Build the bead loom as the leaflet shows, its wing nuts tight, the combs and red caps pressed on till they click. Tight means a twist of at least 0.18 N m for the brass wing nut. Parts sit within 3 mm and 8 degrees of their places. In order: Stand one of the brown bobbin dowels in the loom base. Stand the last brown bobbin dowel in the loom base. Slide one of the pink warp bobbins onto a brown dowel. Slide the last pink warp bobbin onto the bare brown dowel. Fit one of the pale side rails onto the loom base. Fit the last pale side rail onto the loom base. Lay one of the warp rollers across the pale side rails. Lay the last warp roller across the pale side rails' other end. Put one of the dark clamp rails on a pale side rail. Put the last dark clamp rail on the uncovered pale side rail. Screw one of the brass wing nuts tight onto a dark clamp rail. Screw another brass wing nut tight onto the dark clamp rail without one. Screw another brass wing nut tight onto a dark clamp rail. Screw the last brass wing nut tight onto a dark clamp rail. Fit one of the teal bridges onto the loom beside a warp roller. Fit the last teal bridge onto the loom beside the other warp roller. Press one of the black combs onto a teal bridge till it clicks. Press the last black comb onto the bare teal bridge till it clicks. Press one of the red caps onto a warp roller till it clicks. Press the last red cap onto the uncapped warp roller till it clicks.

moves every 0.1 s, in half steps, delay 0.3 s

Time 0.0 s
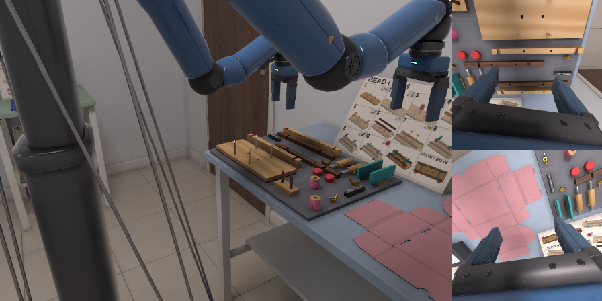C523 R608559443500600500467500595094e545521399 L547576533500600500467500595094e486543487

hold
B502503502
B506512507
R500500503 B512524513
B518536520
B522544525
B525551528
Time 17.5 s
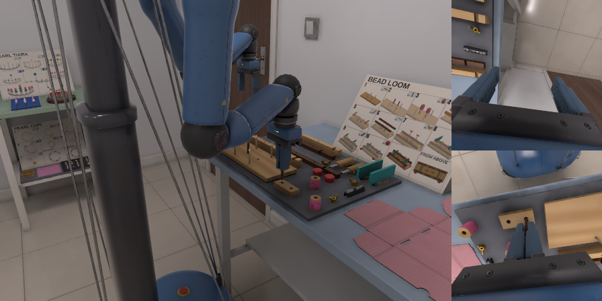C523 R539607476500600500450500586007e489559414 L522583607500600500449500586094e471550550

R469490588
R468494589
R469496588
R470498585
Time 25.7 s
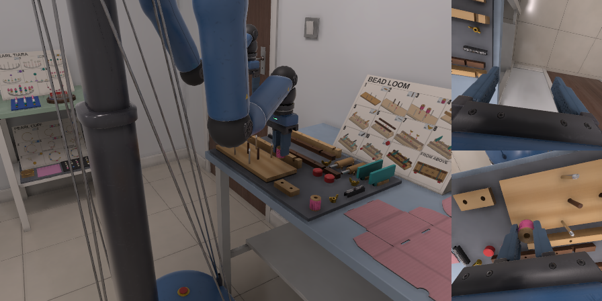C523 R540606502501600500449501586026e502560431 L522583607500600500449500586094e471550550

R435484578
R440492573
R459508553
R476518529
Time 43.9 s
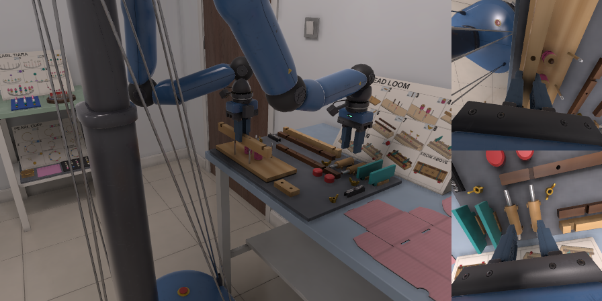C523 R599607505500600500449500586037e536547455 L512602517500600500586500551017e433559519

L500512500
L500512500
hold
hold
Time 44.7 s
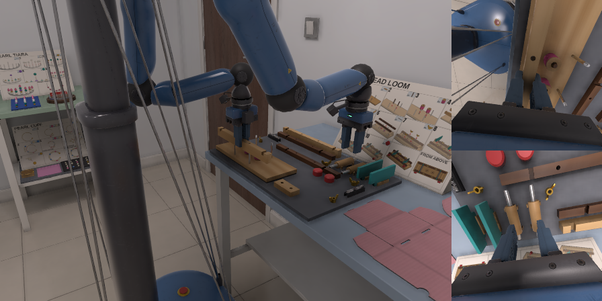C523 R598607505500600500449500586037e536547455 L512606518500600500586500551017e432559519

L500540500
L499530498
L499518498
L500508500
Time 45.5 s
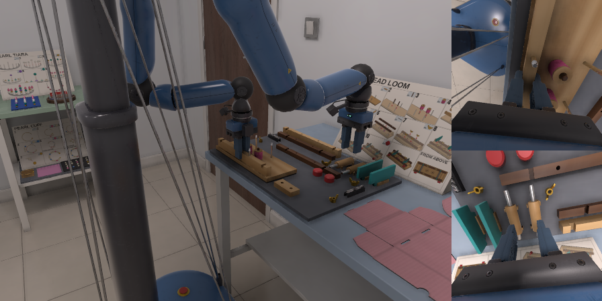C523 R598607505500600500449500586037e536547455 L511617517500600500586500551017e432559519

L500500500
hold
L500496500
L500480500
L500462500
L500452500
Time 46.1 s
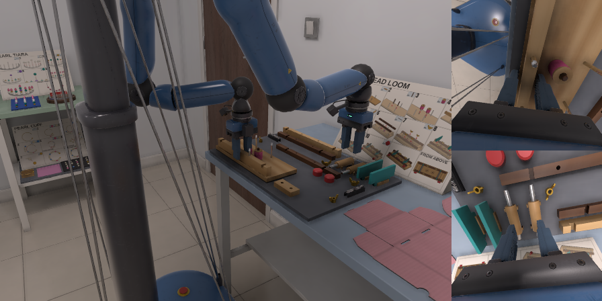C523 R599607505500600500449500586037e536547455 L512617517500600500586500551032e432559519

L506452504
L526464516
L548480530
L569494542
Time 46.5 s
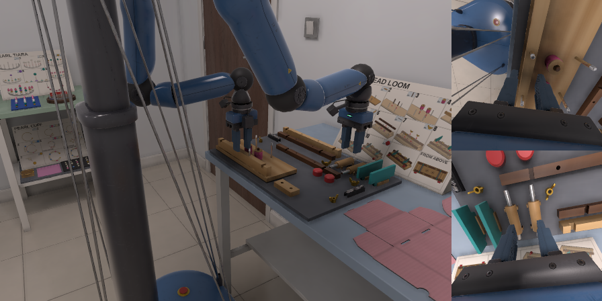C523 R598607505500600500449500586037e536547455 L512607518500600500586500551032e433559519

L583502551
L586506554
L585508552
L585508552
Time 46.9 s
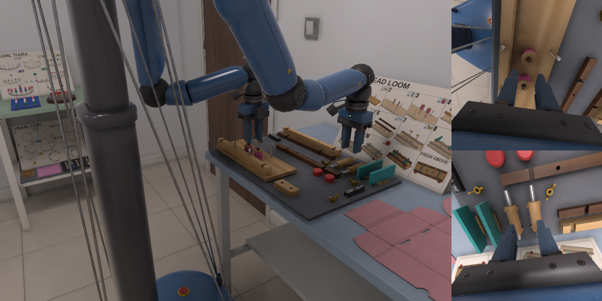C523 R599607505500600500449500586037e536547455 L526605527500600500586500551032e448560519

L585508552
L585510552
L585510552
L585510552
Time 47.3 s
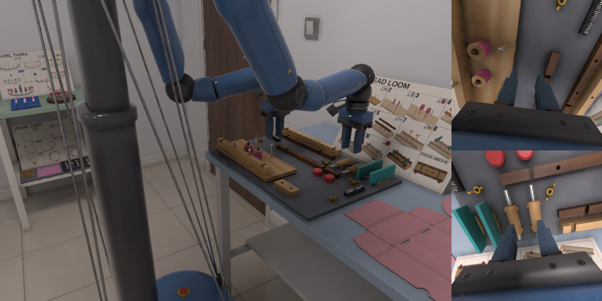C523 R599607505500600500449500586037e536547455 L543607537499600499586501551032e463558522

L585510552
L583512549
L575514546
L557514535
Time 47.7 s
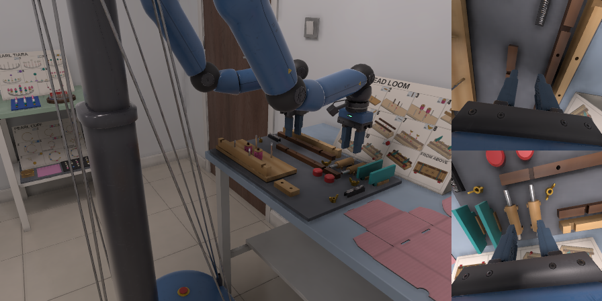C523 R599607505500600500449500586037e536547455 L564610550499600499586501551032e487548530

L537514522
L518510509
hold
hold
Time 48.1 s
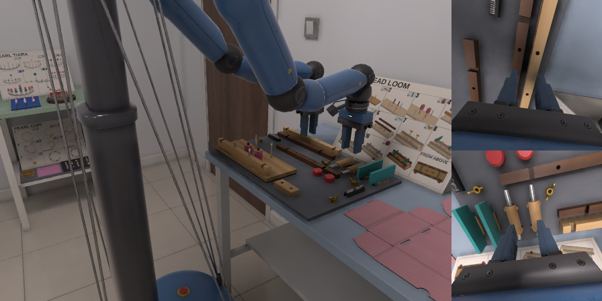C523 R599607505500600500449500586037e536547455 L577613558499600499586501551032e501538536

hold
hold
L499502498
hold
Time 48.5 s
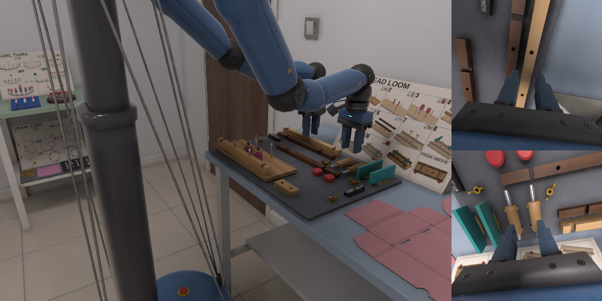C523 R598607505500600500449500586037e536547455 L578614558500600500586500551032e504535537

hold
hold
L499508498
L499518498
L500520500
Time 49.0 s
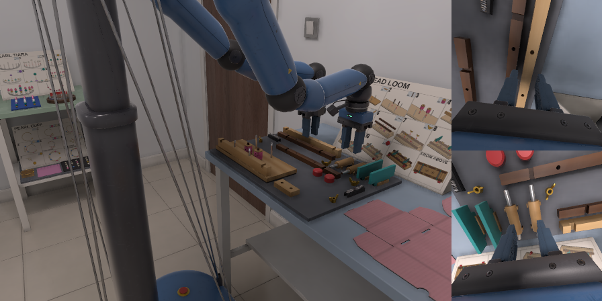C523 R599607505500600500449500586037e536547455 L578614558500600500586500551032e504535537

L500516500
L500508500
L500502500
hold
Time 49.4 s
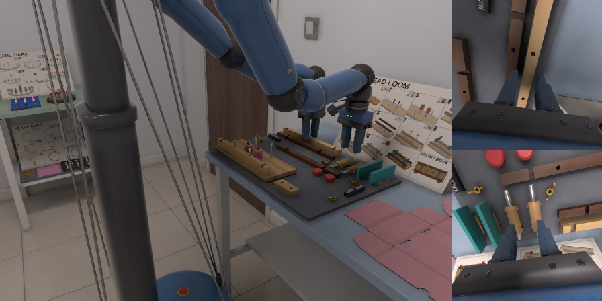C523 R599607505500600500449500586037e536547455 L578618558500600500586500551032e505534537

L500498500502500499468
hold
hold
L500500500
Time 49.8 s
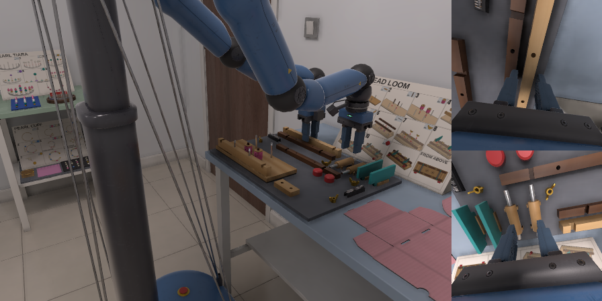C523 R599607505500600500449500586037e536547455 L578618558500600500586500551032e505533537

hold
hold
hold
hold
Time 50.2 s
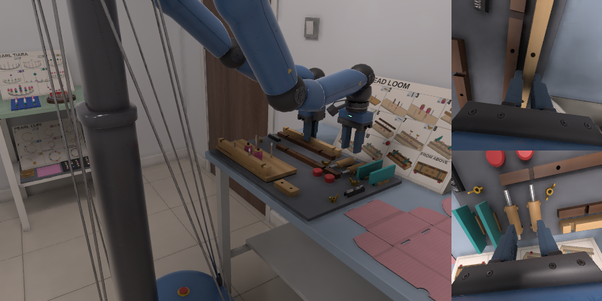C523 R599607505500600500449500586037e536547455 L578618558500600501586500551018e505534537

L497480499
L491460495
L473452482
L454450469
L437456462
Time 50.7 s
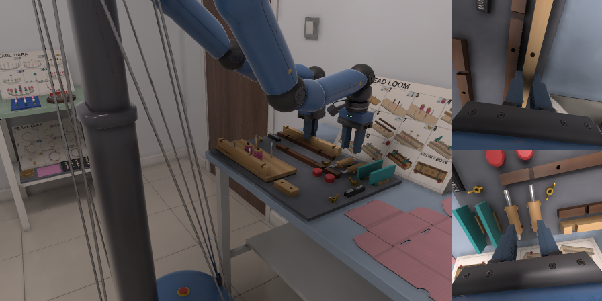C523 R599607505500600500449500586037e536547455 L577614558500600501586499551017e502537536

L425464454499500503500
L417470447
L414474446
L414478446
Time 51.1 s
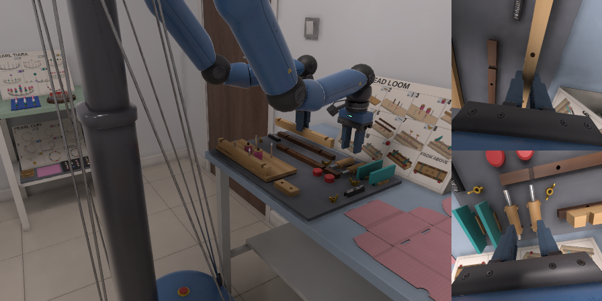C523 R599607505500600500449500586037e536547455 L564605550500600501586499551017e487548530

L414480446
L417482447
L420486450
L436494460
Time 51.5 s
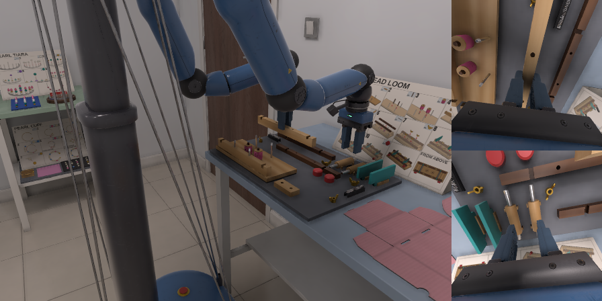C523 R599607505500600500449500586037e536547455 L546599538500600501586500551017e468556523

L457504474
L478508486
hold
L499500498
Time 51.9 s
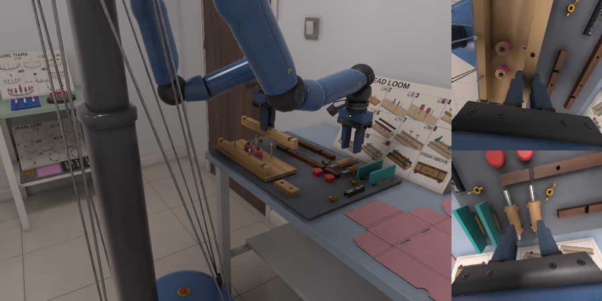C523 R598607505500600500449500586037e536547455 L532598529500600501586500551017e455559520

hold
hold
L500504500
L502510499
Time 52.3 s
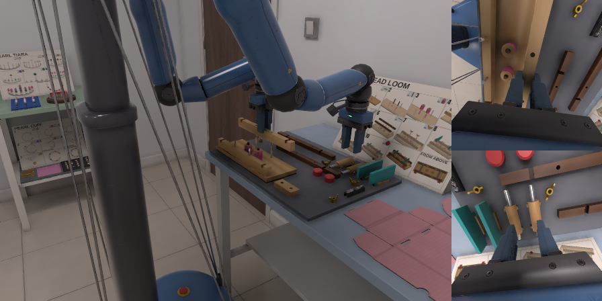C523 R599607505500600500449500586037e536547455 L531599529499600500586500551017e454559520

L500514500498500501500
L500514500
L500512500500500500500
L500510500
L499508498
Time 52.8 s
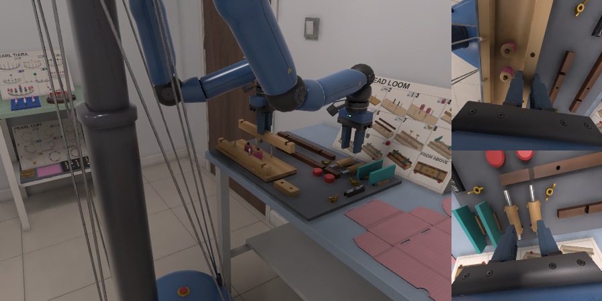C523 R599607505500600500449500586037e536547455 L531601529499600500586501551017e454559520

hold
L500500500
hold
hold
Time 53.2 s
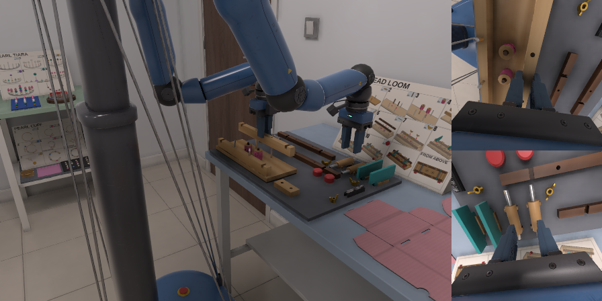C523 R599607505500600500449500586037e536547455 L531603529499600500586501551017e453559520

hold
hold
L500498500
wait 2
L500514500
L500532500
L498542501
L498542501
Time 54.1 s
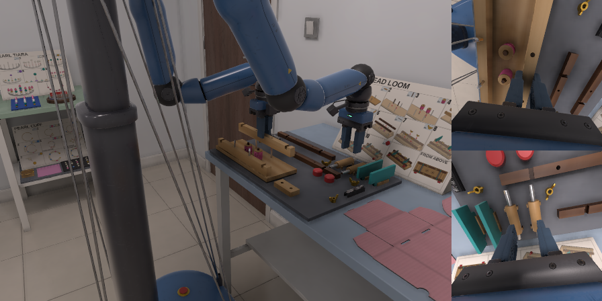C523 R599607505500600500449500586037e536547455 L531604529499600500586501551017e453559520

L500532500
L500518500
L500506500
hold
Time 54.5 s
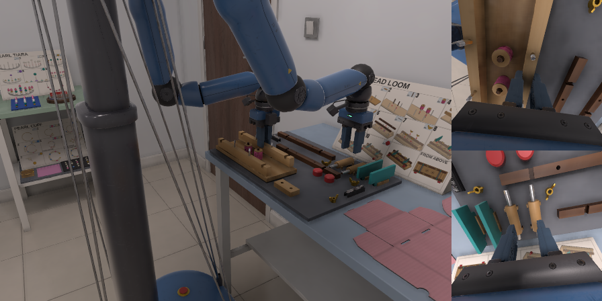C523 R599607505500600500449500586037e536547455 L531613529499600500586501551017e452560520

hold
R499490503 L500502500500500500515
R495486509 L500500500
R492510515
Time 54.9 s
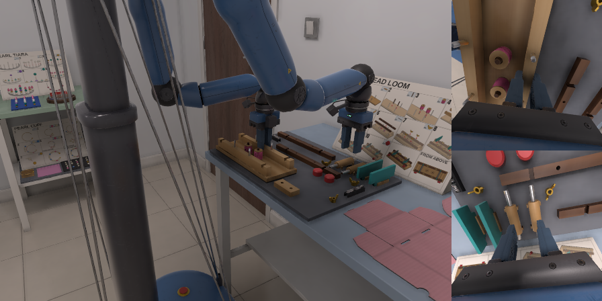C523 R598607505500600500449500586037e536547455 L531614529499600500586501551017e452560520

R487540520 L500496500
R490546516 L500478500
R494538512 L498462501
R498520505 L494458510
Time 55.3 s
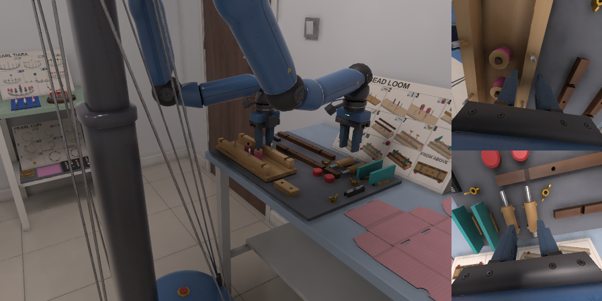C523 R597609507500600500449500586037e536547456 L531614529499600500586501551032e452560520

R498506501 L488460526
L474468552
L461476576
L456484588
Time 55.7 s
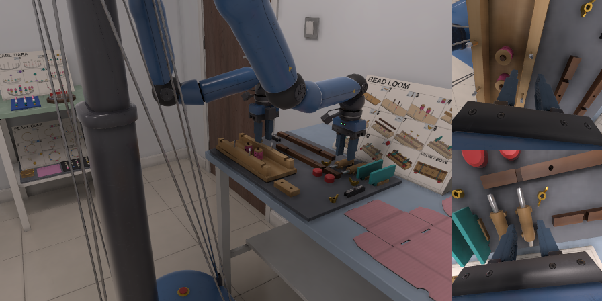C523 R596615509500600500449500586037e536546458 L530605532499600500586501551032e452560520

L454488593
L452490594
L454490593
L455490595
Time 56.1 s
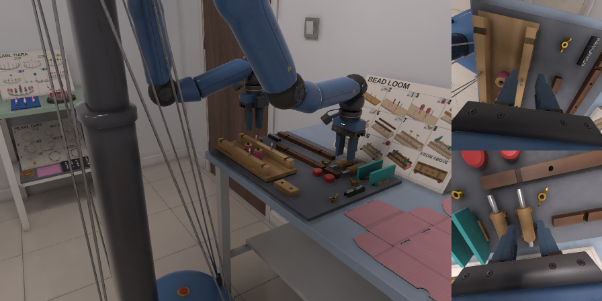C523 R596615509500600500449500586037e536546458 L522601547499600499586501551032e449560521

L455490595502502499500
L454494593
L456496588
L466502568
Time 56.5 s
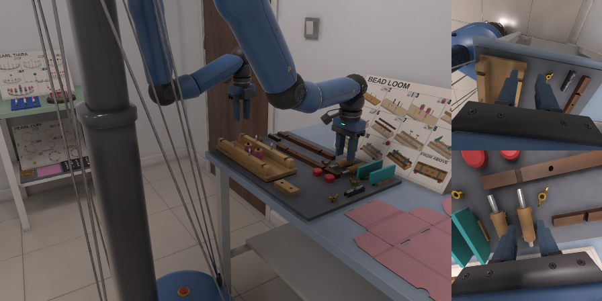C523 R596615509500600500449500586037e536546458 L512599568500600499586501551032e449560523

L479508544
L491506522
hold
hold
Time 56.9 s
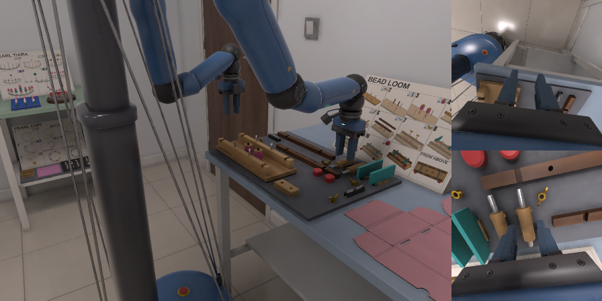C523 R596615510500600500449500586037e536546458 L503599586500600499586500551032e451559528

hold
R500512500
R503526501
R503532501
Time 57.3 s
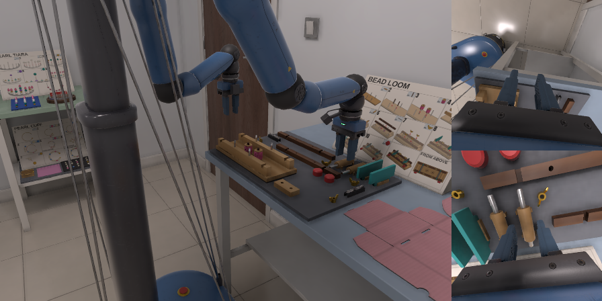C523 R596615509500600500449500586037e536546458 L503600587500600500586500551032e452559528

R500528500
R499516498
hold
hold
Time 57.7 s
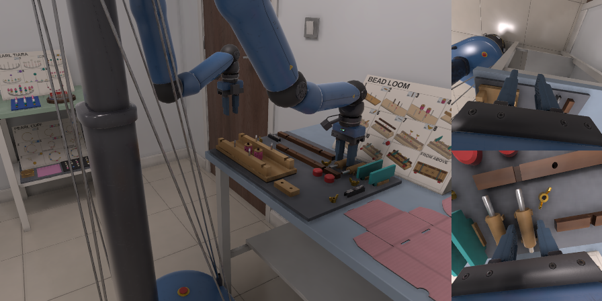C523 R596621510500600500449500586037e537545459 L503600587500600500586500551032e452559528

R500498500500500500463
hold
hold
hold
hold
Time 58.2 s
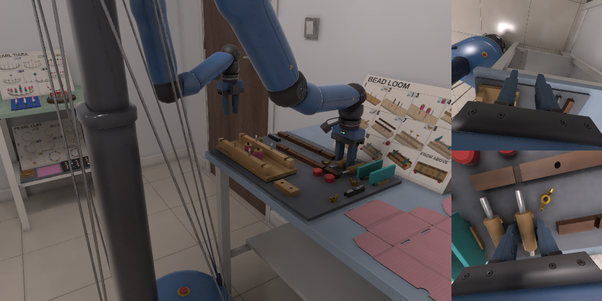C523 R596622509500600500449500586037e537545459 L503600587500600500586500551032e452559528

hold
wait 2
R498478501
R496452502
R483430506502500499500
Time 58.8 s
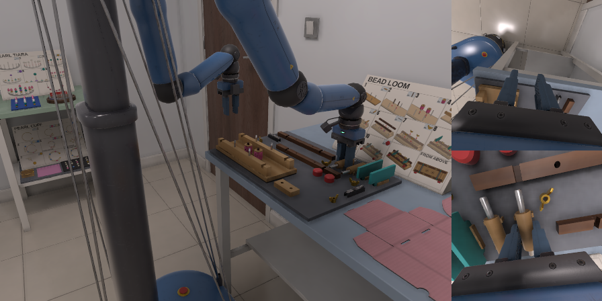C523 R596622509500600500449500586023e537545459 L503600587500600500586500551032e452559528

R467422514503500501500
R440434527504498503500
R416454538504498505500
R403476543504500505500
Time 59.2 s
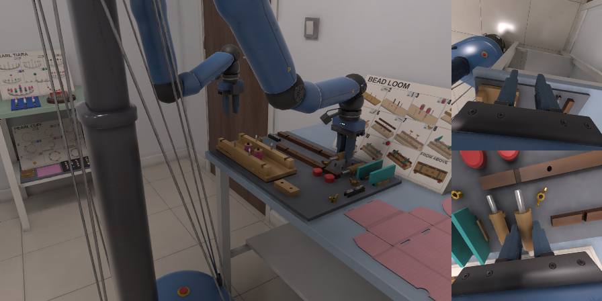C523 R595613510500600501449499586023e534547457 L503600587500600500586500551032e452559528

R400488546504500505500
R398494547507500505500
R399496544507500505500
R399496544506500504500
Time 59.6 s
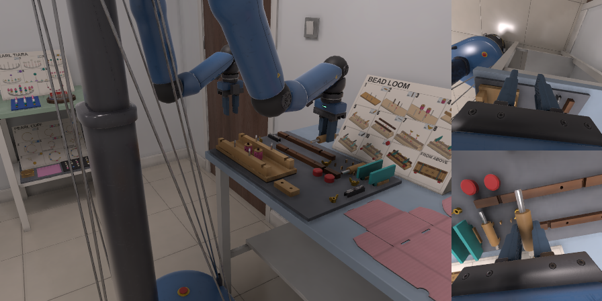C523 R578602518498600504449496586023e526551456 L503600587500600500586500551032e452559528

R400494546506498504500
R399496544507498505500
R399496544507500505500
R400494546507500505500
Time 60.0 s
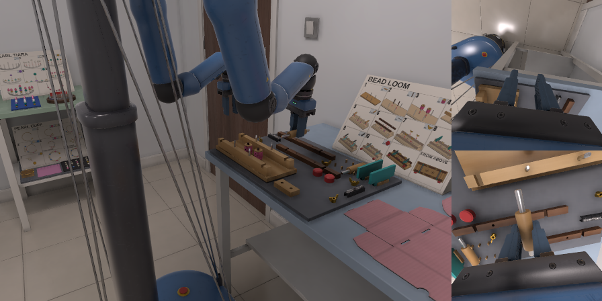C523 R553601529495599509449490586023e515554455 L503600587500600500586500551032e452559528

R400494546506500504500
R399498544506500504500
R401504543507500505500
R407516543507498505500
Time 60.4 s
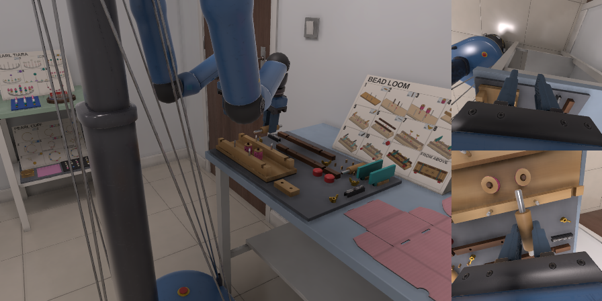C523 R533600538492599513449485585023e510554456 L503600587500600500586500551032e452559528

R419526539506498504500
R450534524504500503500
R478536510
R495524503
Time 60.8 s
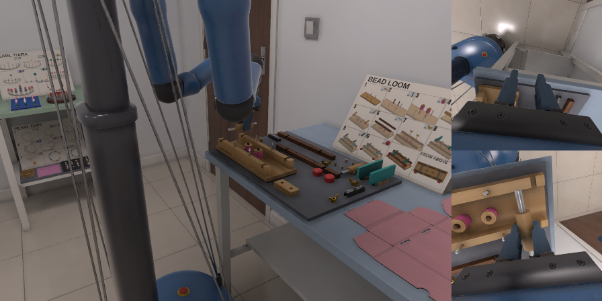C523 R509602548489598518449479584023e503554460 L503600587500600500586500551032e452559528

hold
R501500497
hold
hold
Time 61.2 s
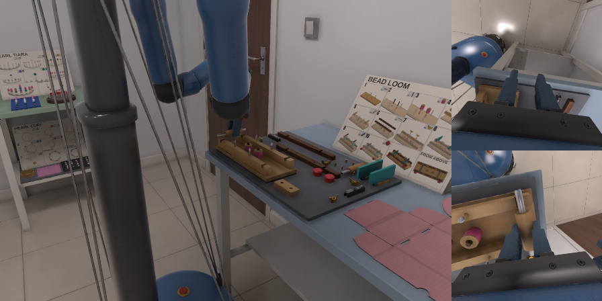C523 R504609551488597519450478583023e502553460 L503600587500600500586500551032e452559528

hold
R500506500
R500514500
R500520500
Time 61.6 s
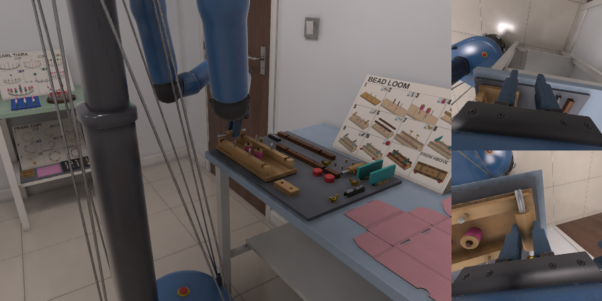C523 R504609551488597519450478583023e502553460 L503600587500600500586500551032e452559528

R500520500
R500520500
R500518500
R500510500
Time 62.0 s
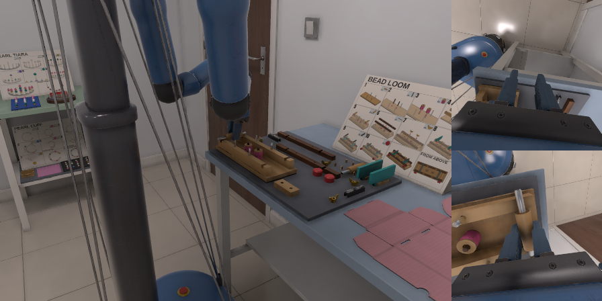C523 R504613551488597519450478583023e502553460 L503600587500600500586500551032e452559528

hold
hold
R500502500500500500514
hold
